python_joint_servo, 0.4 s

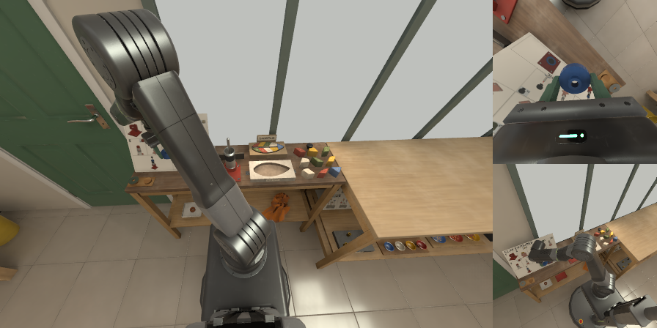R joints -47 36 83 0 61 0, 450 330 195, 0 1 -100, -74 67 0, 58. Torso joints 478. Base. Camera -91 -1 717, 66 -3 -75, -4 -100 0
arm.servo_j([-0.827, 0.627, 1.443, 0.005, 1.065, -0.007])
arm.gripper.move(0.058)
torso.move(0.478)
base.move(0.000, 0.000, 0.000)

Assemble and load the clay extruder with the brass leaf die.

arm.servo_j([-0.730, 0.496, 1.491, -0.002, 1.151, -0.844])
arm.gripper.move(0.046)
